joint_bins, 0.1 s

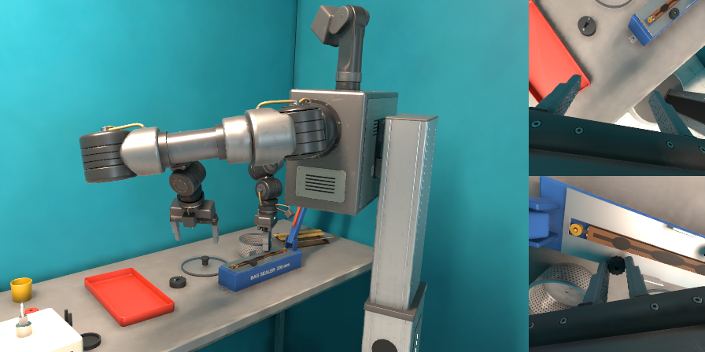R joints 69 42 -104 116 -71 -25 149, 384 -271 87, 0 0 -100, -21 98 0, 24. L joints 80 39 -94 131 -62 -21 -77, 412 123 230, 14 -41 -90, -95 -32 0, 97. Torso joints 834. Base. Camera -288 1141 656, 43 -88 -20, -89 -45 4

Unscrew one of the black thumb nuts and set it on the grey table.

129 128 127 128 129 128 107 0 128 128 128 128 128 128 128 225 128 128 128 128
